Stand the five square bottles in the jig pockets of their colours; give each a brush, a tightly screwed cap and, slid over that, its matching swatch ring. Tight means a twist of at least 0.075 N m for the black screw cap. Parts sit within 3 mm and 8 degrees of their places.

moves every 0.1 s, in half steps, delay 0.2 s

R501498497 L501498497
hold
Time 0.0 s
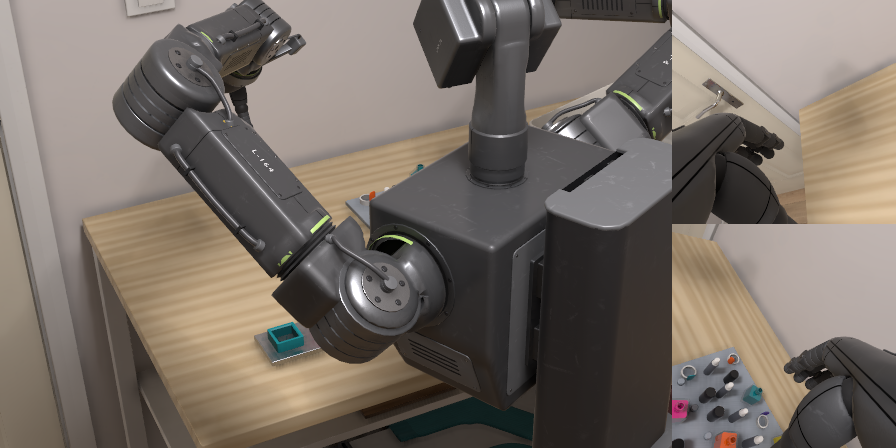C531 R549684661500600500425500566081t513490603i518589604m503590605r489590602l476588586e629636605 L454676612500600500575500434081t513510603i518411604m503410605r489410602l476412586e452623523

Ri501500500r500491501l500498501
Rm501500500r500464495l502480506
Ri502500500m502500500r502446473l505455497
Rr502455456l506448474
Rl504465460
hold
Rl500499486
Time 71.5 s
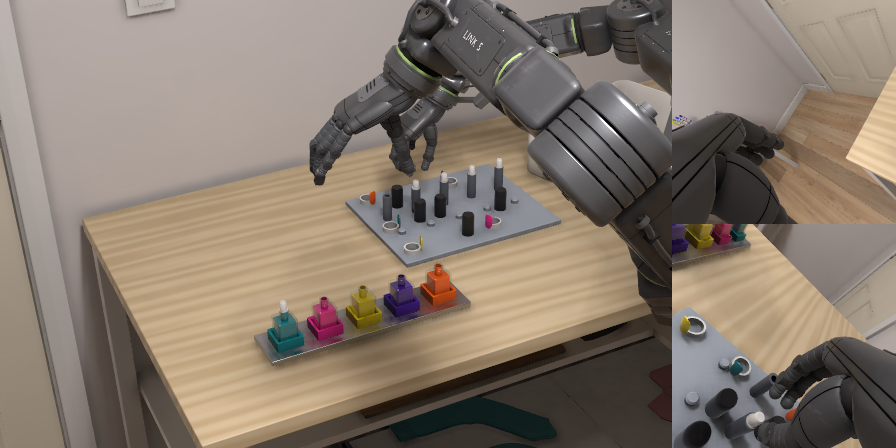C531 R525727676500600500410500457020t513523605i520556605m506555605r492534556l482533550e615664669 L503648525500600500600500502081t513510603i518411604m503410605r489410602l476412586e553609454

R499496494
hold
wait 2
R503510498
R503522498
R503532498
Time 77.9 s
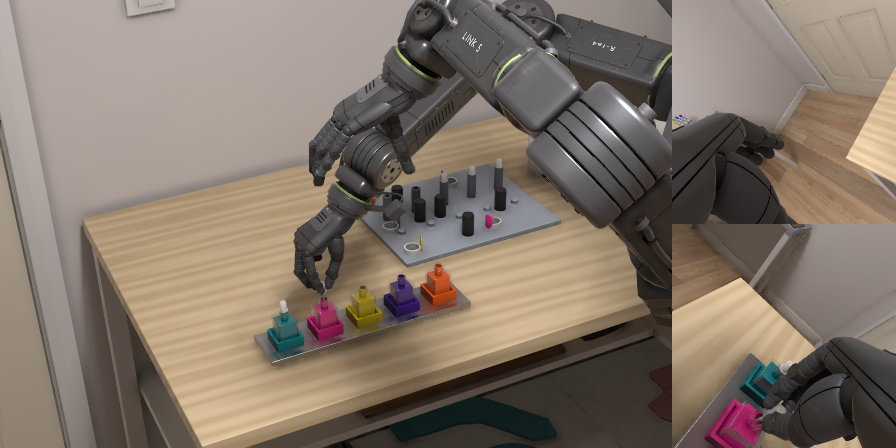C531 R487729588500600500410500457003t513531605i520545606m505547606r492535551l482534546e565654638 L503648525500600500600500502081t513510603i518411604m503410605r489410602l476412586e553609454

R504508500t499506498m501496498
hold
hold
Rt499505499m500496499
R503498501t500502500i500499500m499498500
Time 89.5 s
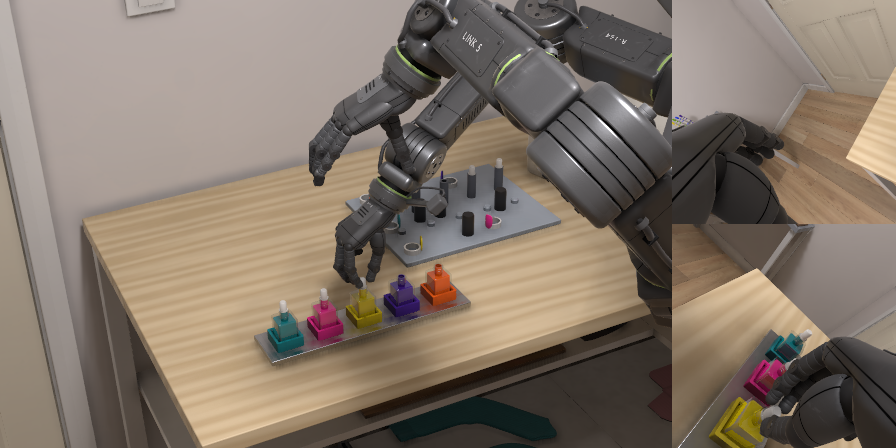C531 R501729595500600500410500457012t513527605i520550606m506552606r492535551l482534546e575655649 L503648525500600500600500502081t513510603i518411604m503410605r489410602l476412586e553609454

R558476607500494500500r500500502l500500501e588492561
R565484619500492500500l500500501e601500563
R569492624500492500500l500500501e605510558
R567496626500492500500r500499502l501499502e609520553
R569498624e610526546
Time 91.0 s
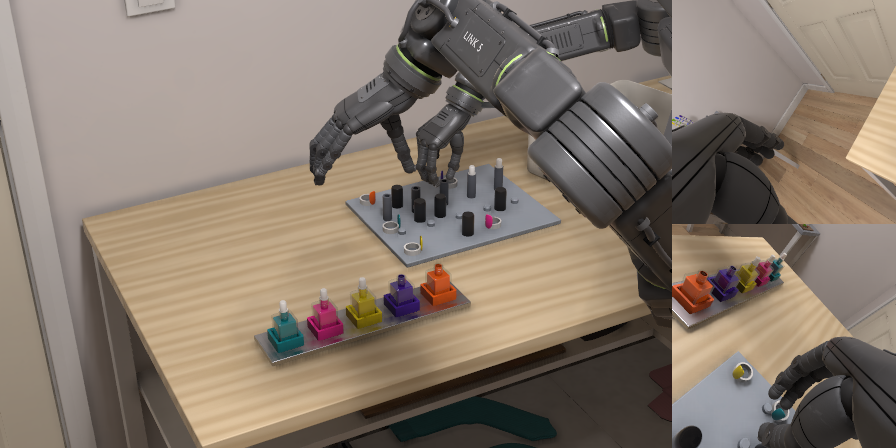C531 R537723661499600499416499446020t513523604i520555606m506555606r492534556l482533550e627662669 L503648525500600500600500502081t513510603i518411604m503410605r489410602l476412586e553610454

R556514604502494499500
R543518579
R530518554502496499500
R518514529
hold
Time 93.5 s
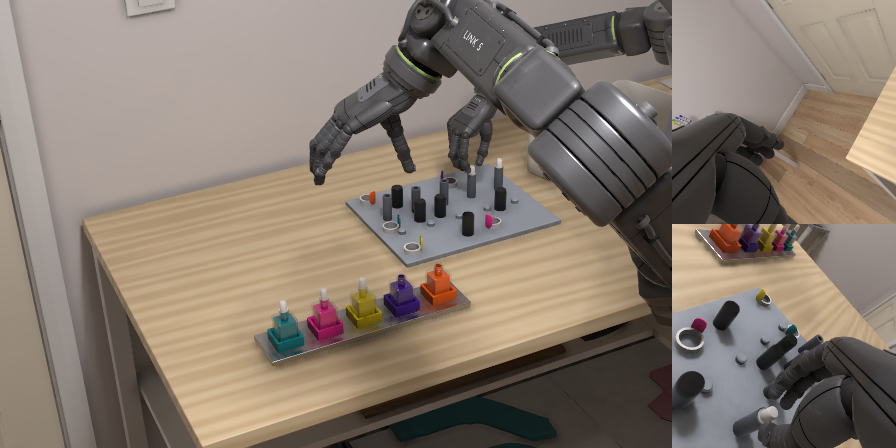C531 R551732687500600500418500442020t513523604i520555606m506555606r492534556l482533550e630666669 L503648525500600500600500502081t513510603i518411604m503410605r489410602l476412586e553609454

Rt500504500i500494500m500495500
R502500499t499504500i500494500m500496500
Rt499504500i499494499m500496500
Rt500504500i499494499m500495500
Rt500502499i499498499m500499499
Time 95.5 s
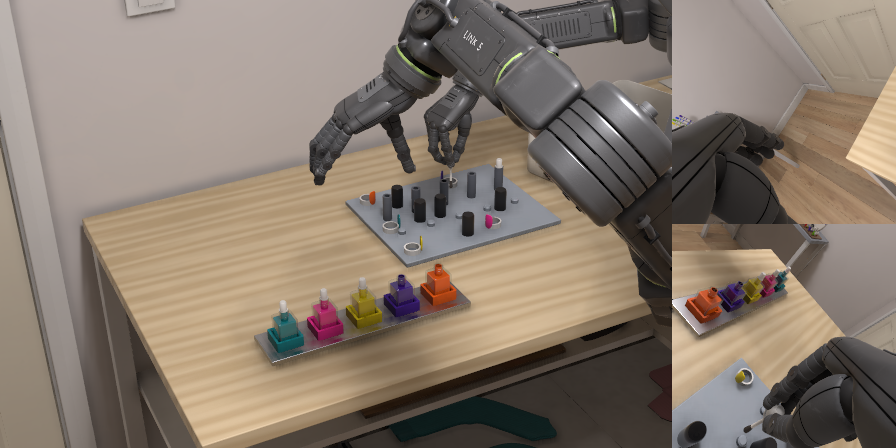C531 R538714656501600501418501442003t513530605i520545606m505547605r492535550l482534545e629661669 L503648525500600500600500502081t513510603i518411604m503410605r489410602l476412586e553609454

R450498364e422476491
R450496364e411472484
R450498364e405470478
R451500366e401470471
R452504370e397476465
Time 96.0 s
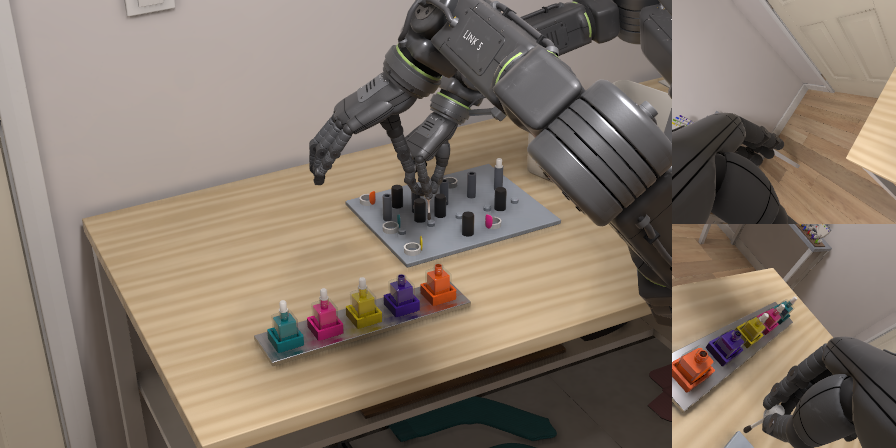C531 R527714629501600500418501442003t513530605i520545606m505547605r492535550l482534545e615656668 L503648525500600500600500502081t513510603i518411604m503410605r489410602l476412586e553609454

R455510380e401478460
R463516401
R474520427
R486518454
hold
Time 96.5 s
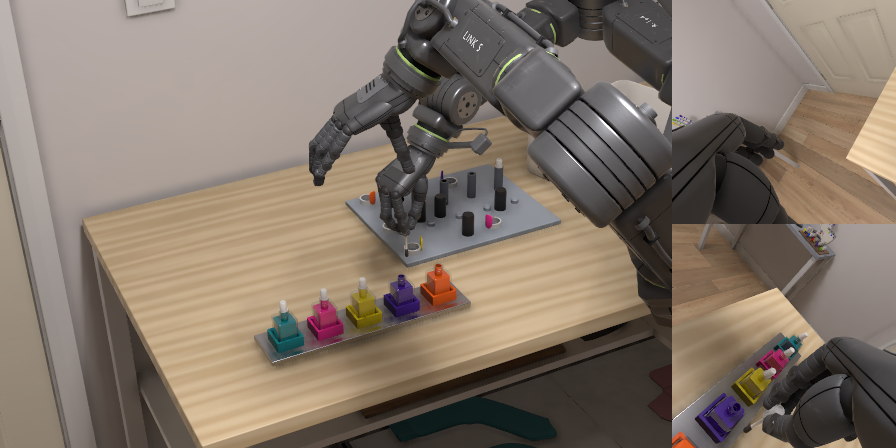C531 R517716606501600500419501442003t513530605i520545606m505547605r492535550l482534545e595650662 L503648525500600500600500502081t513510603i518411604m503410605r489410602l476412586e553609454

R499504491
hold
hold
hold
hold
hold
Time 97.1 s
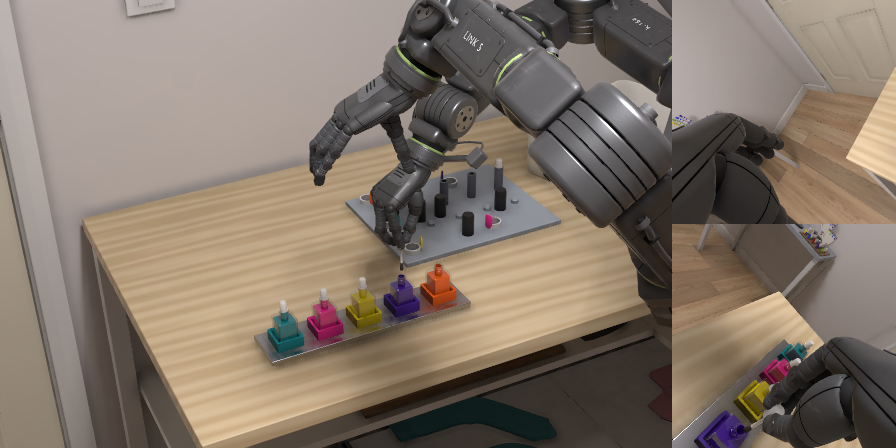C531 R516718601500600500419500442003t513530605i520545606m505546605r492535550l482534545e590651659 L503648525500600500600500502081t513510603i518411604m503410605r489410602l476412586e553609454

hold
R504500502
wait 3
R502498499
hold
hold
R500502496
R499508494
R500514493
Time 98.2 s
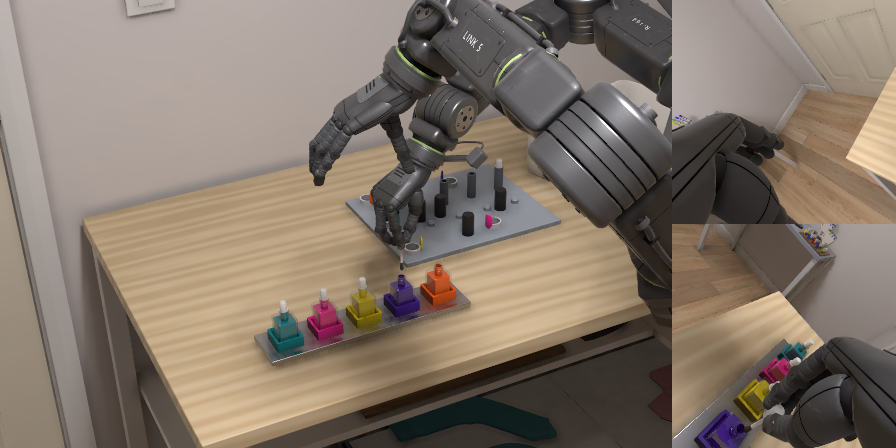C531 R516718602500600500418500442003t513530605i520545606m505546605r492535550l482534545e590651659 L503648525500600500600500502081t513510603i518411604m503410605r489410602l476412586e553609454

R501518495
R502526499
R503534501
R502542503
R504544502
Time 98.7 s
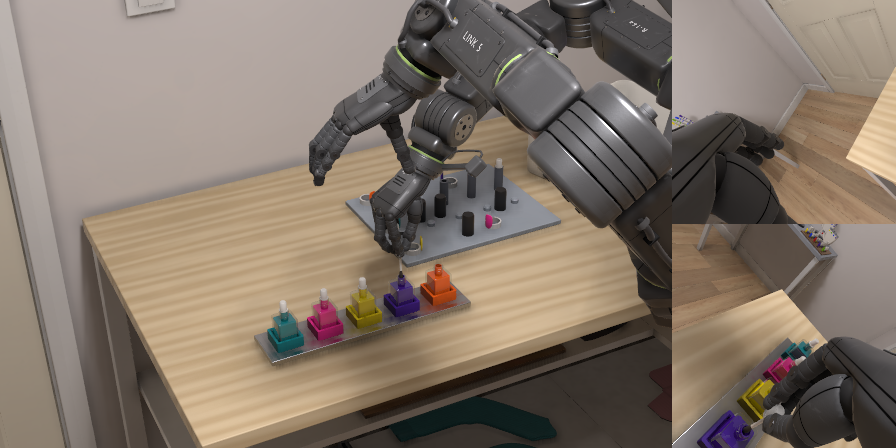C531 R515721601500600500419500442003t513530605i520545606m505546605r492535550l482534545e589652659 L503648525500600500600500502081t513510603i518411604m503410605r489410602l476412586e553609454

R504540502e492518498
R503534501e491512496
R503524501
R502516499
hold
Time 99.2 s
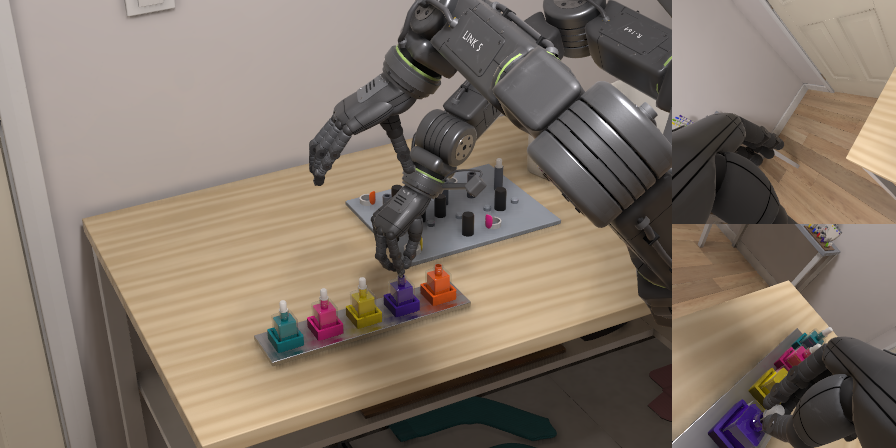C531 R516729601500600500418500442003t513530605i520545606m505546605r492535550l482534545e588656659 L503648525500600500600500502081t513510603i518411604m503410605r489410602l476412586e553609454

hold
hold
R503498501t501505499i499497499r500500499
Rt500502500i500499500m500499500r500500499
Rt500499500i500501500m500501500r500500501
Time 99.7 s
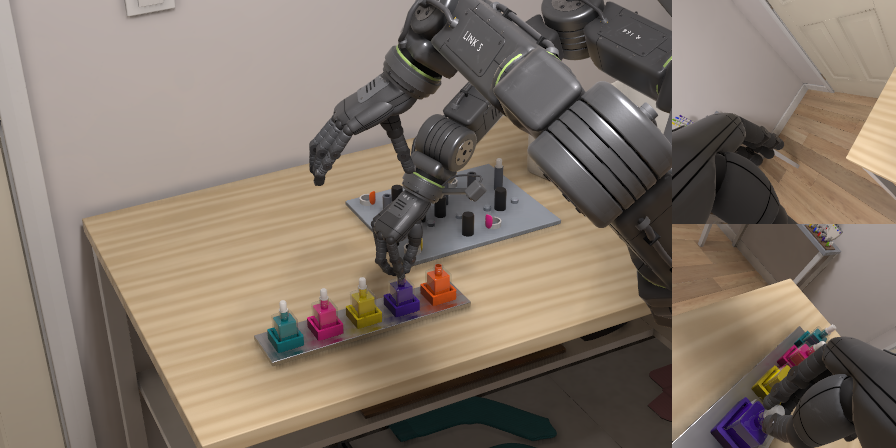C531 R516731601500600500419500442003t513530605i520545606m505546605r492535550l482534545e587657658 L503648525500600500600500502081t513510603i518411604m503410605r489410602l476412586e553609454

R502496499t500499500i500501500m500502500r500500501
R502492499t500498500i500504501m500502500
R502484499t500498499i500505500m500503500
R505472504t500495499i500508500m500506500l500500501
R512462516i500512500m500506500r500500502
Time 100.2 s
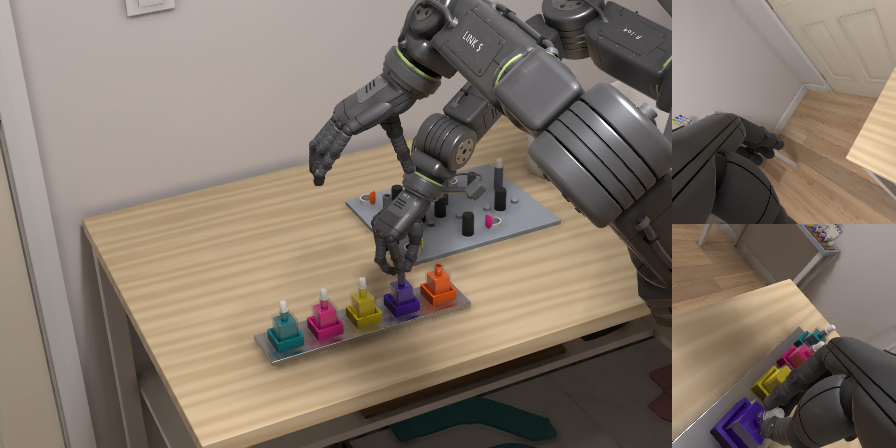C531 R516730601500600500418500442007t512527605i520546607m506548605r492535551l482534545e587656658 L503648525500600500600500502081t513510603i518411604m503410605r489410602l476412586e553609454

R526462547t500497500i500508499m500505500r500500503
R542466580500498500500i500504499l500500501
R554476605l500500501e599504543
R563486619500496500500r500500502l500500501e609514541
R565494622l500500501e610520534
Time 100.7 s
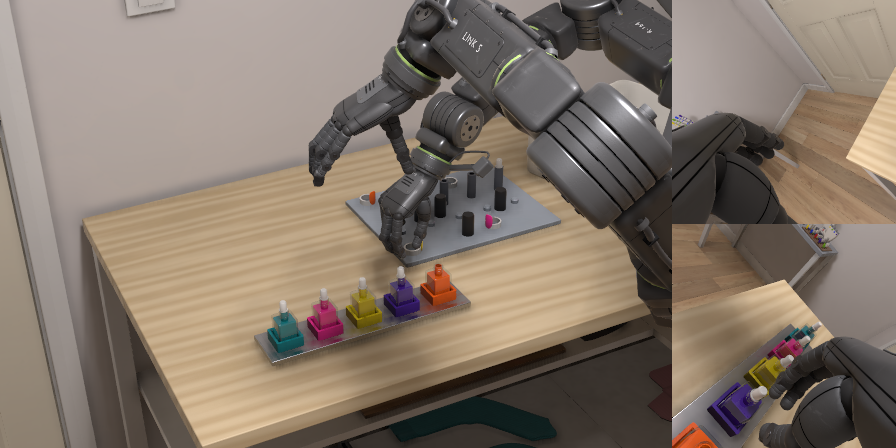C531 R520724609500600500419500442020t512523604i520556605m506555605r492535553l482534546e594654662 L503648525500600500600500502081t513510603i518411604m503410605r489410602l476412586e553609454

R566496624500496500500l500500501e610524527
R566498624500496500500r500499501l500500501
R564498625l500500501
R566498624500496500500l500499502
R565498627
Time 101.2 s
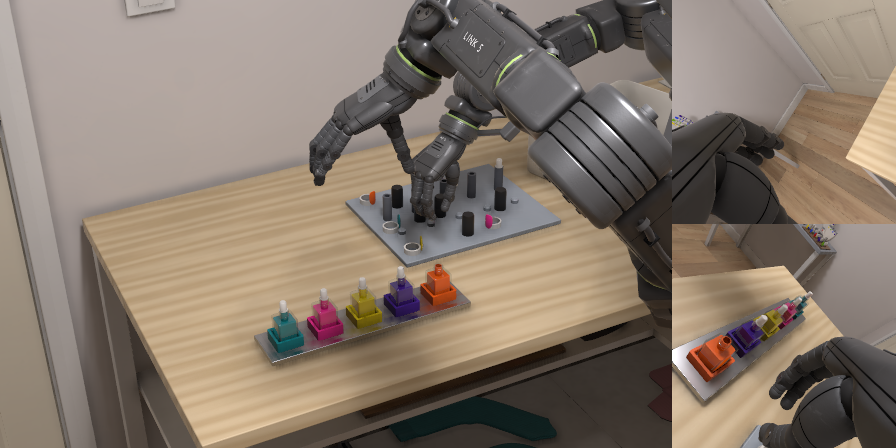C531 R533723634499600500420499440020t512523604i520556605m506555605r492534555l482534548e617658669 L503648525500600500600500502081t513510603i518411604m503410605r489410602l476412586e553610454

R566498624502496499500
R567500626
R564500625502496499500e544508495
R564498625e535504495
R564500625500496500500e524502497
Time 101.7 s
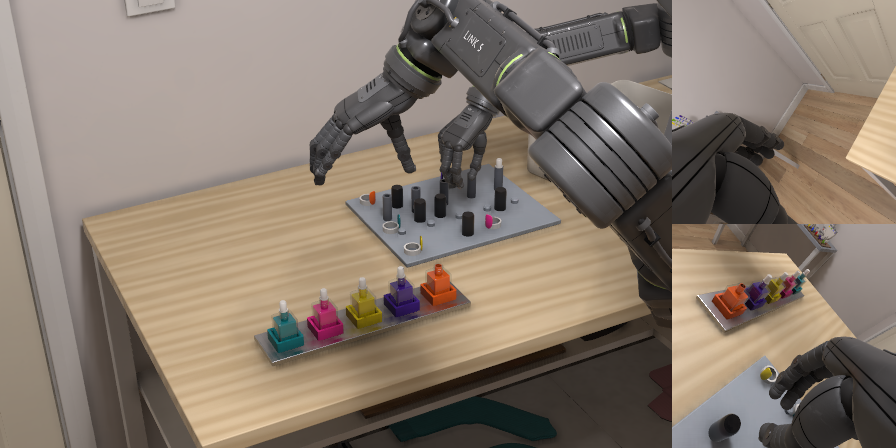C531 R546722659499600500422499438020t512523604i520556605m506555605r492534556l482533550e634663669 L503648525500600500600500502081t513510603i518411604m503410605r489410602l476412586e553610454

R565502622e513502499
R561508615502496499500
R553514603
R541518578
R528518553
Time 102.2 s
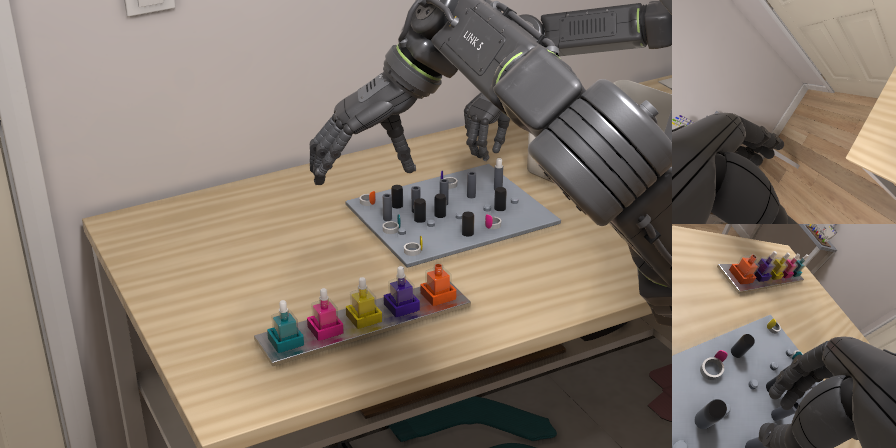C531 R559723684499600499423499436020t512523604i520556605m506555605r492534556l482533550e640664668 L503648525500600500600500502081t513510603i518411604m503410605r489410602l476412586e553609454

R516514530
hold
R504502502
hold
hold
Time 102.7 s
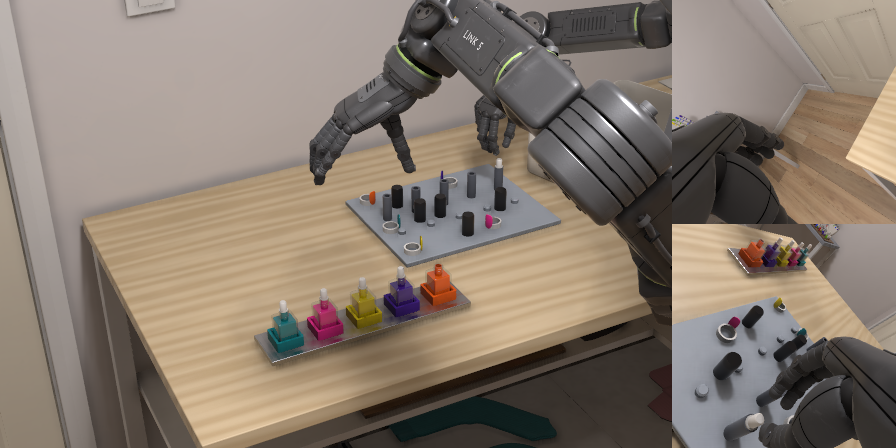C531 R564726693499600500424499436020t512523604i520556605m506555605r492534556l482533550e638665669 L503648525500600500600500502081t513510603i518411604m503410605r489410602l476412586e553609454

hold
hold
R500496496
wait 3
R501510497
R501520497
R501530497
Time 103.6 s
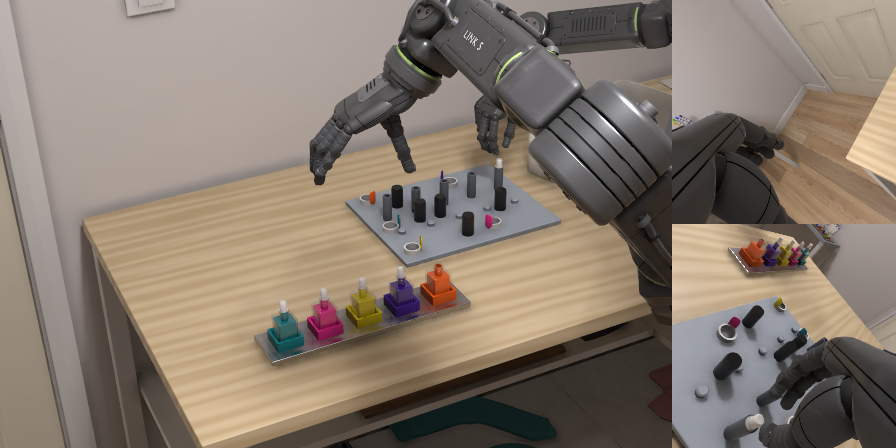C531 R563726693500600500424500436020t512523604i520556605m506555605r492534556l482533550e638665669 L503648525500600500600500502081t513510603i518411604m503410605r489410602l476412586e553609454

R501532497
R502528496
R502520496500500500500t500503500i500497500m500497500
R503512498t500505500i500495500m500495500
R502506499i500495500m500495500
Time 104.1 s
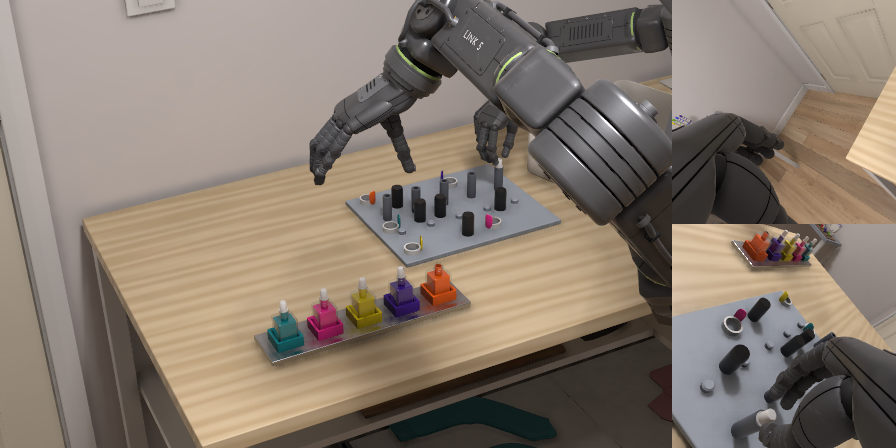C531 R563732693500600500424500436020t512523604i520556605m506555605r492534556l482533550e636666669 L503648525500600500600500502081t513510603i518411604m503410605r489410602l476412586e553609454

Rt500505500i500495500m500494500
Rt500504500i500495500m500494500
Rt500504500i500495500m500494500
R501498497i500494500
Rt500500499i500494500m500500499
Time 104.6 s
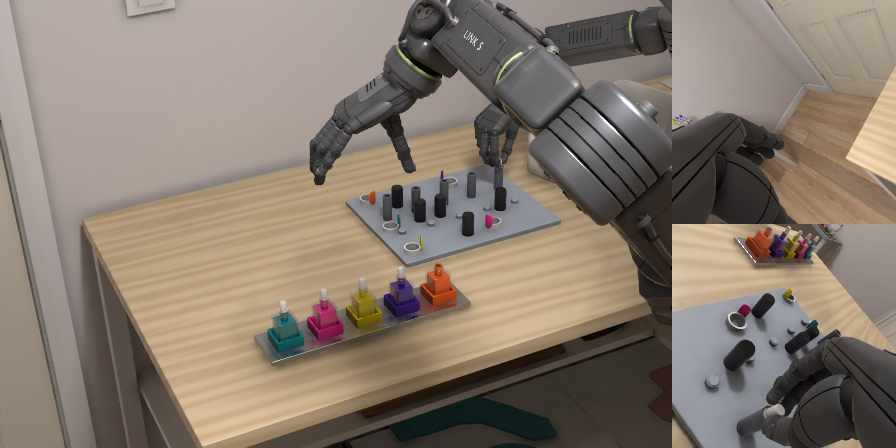C531 R563734693500600500424500436007t512529605i520549606m506548606r492534556l482533550e636666669 L503648525500600500600500502081t513510603i518411604m503410605r489410602l476412586e553609454

Rt501505498i499498499m499497498
R501488497t501508497i499498498m499496497r500500498l501501498
R501466497t501507499i499500499m500496499
R497440488t501507499i499499498r500500497
R491416470l500500498
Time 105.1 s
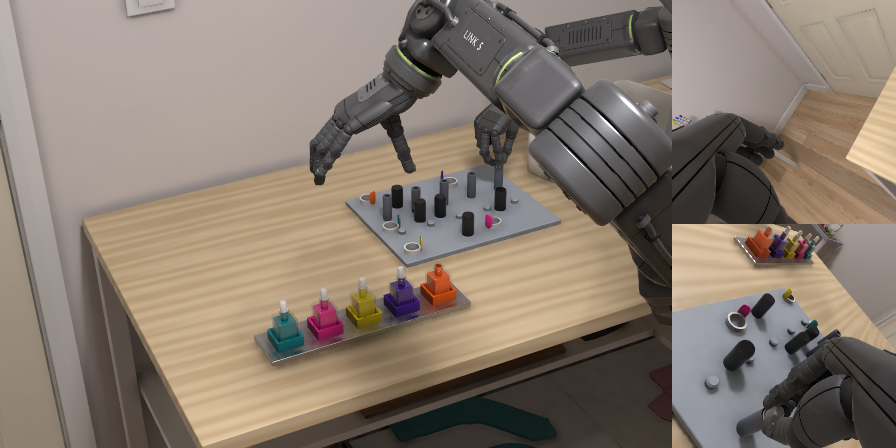C531 R563733693500600500424500436004t512529604i520545606m505546605r492534555l482533549e636666669 L503648525500600500600500502081t513510603i518411604m503410605r489410602l476412586e553609454

R480418437i499496498r500500498
R467434403
R457458379
R450476364m499496498r499501499
R450484360t500507498
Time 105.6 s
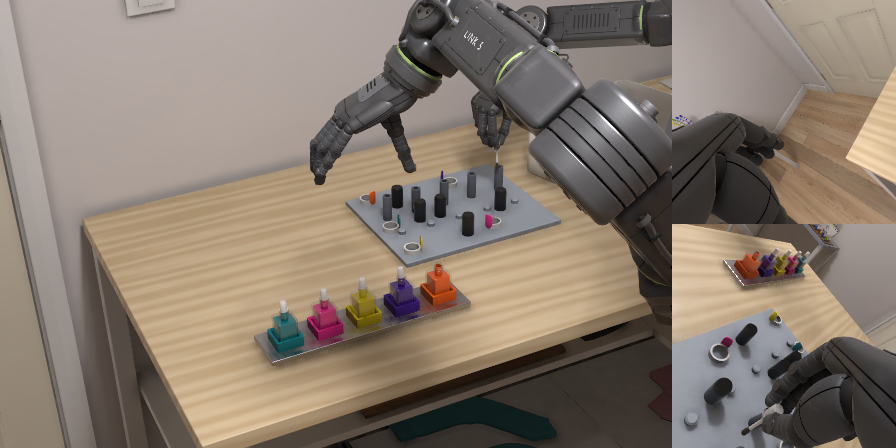C531 R560720685500600500424500436004t513530605i520547605m506546606r492533552l482534546e641664668 L503648525500600500600500502081t513510603i518411604m503410605r489410602l476412586e553609454

R449488358r500501499l500501499
R449488355r500501499e464484506 Le498502501
R449488355
R449486355
R449488355
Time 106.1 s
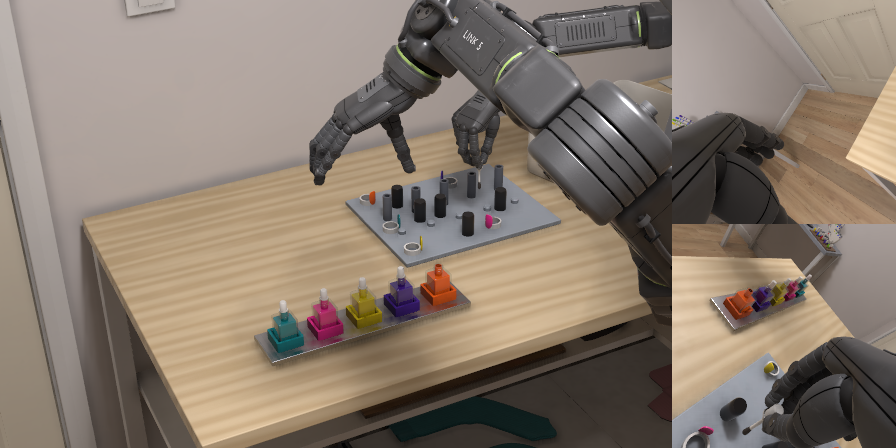C531 R550717658500600501423501436003t513530605i520546605m505545606r492534551l482534546e639664668 L503648525500600500600500502081t513510603i518411604m503410605r489410602l476412586e553609454

R448490356
R448492356e401468495
R450498360
R454506366
R462514387
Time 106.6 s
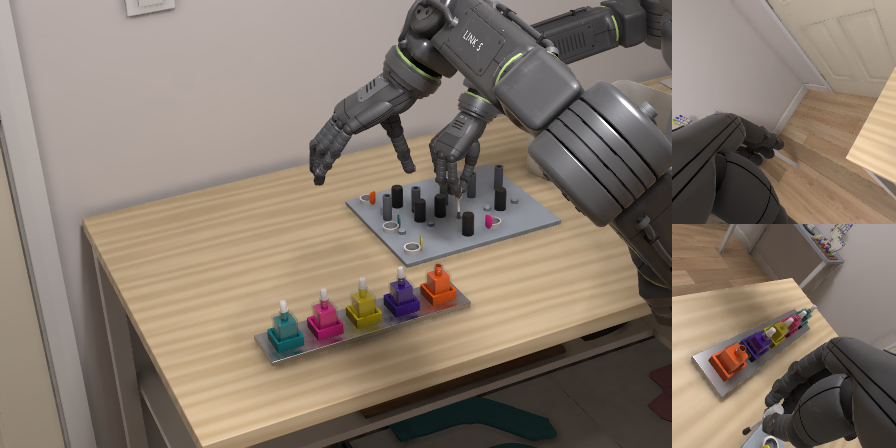C531 R539714630500600501423501436003t513530605i520546605m505545606r492535550l482535545e624659669 L503648525500600500600500502081t513510603i518411604m503410605r489410602l476412586e553609454

R472520416
R484520447
hold
Rt499506498i499497499m500498499
hold
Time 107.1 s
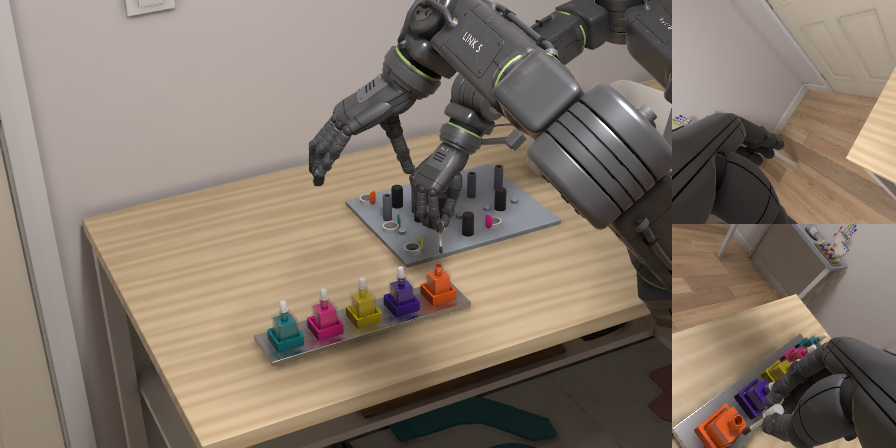C531 R531717609500600500423500436003t513530605i520546605m505545606r492535550l482535545e607655666 L503648525500600500600500502081t513510603i518411604m503410605r489410602l476412586e553610454

Rl500499500
hold
hold
hold
hold
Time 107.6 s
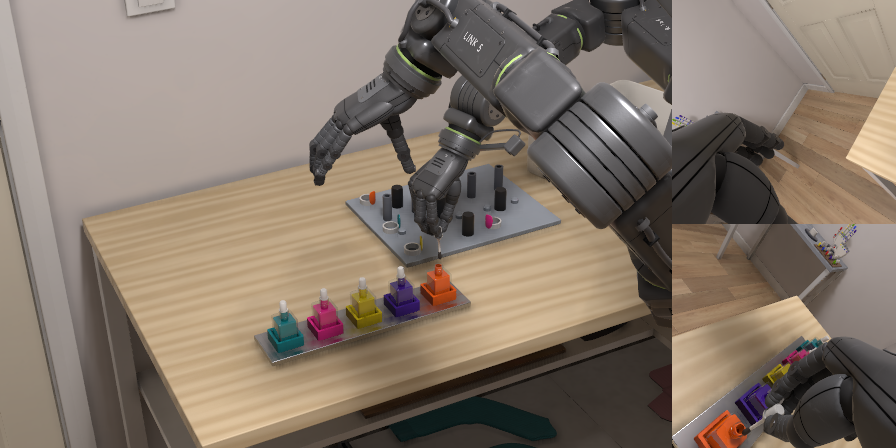C531 R530718608500600500424500436003t512531605i520547605m505546606r492535550l482534545e606655666 L503648525500600500600500502081t513510603i518411604m503410605r489410602l476412586e553610454

R503500501
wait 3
R499502494
R495508489
R495514489
R498518492
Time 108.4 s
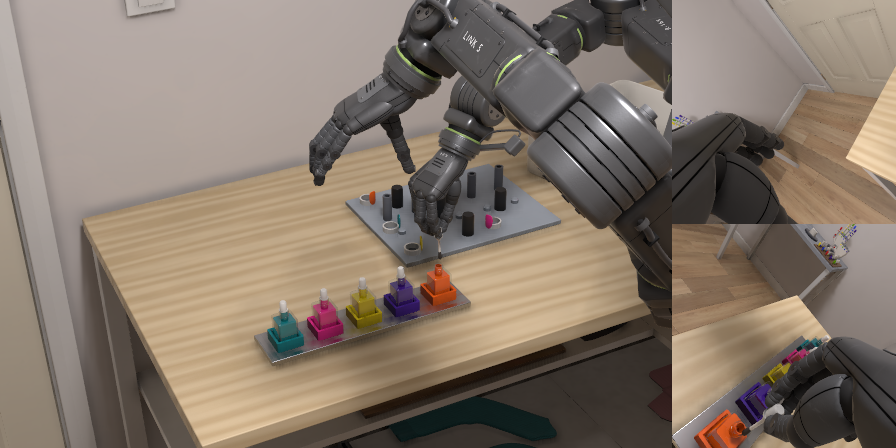C531 R530718608500600500424500436003t512531605i520547605m505546606r492535550l482534545e606655666 L503648525500600500600500502081t513510603i518411604m503410605r489410602l476412586e553610454

R501526497t501505498l501500501e489504497
R504534502
R505542504
R505544504
R504540502
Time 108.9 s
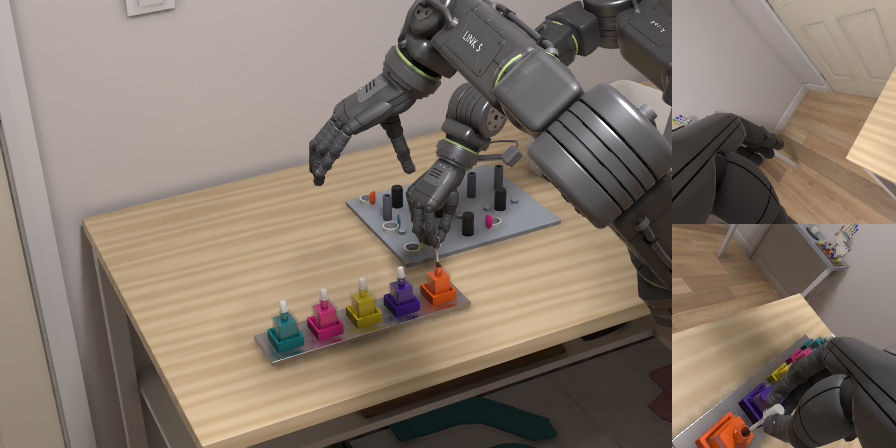C531 R529722607500600500424500436003t512530604i520547605m505546606r492535550l482534546e603656665 L503648525500600500600500502081t513510603i518411604m503410605r489410602l476412586e553610454

R504534502
R504524502
R503516501
hold
hold
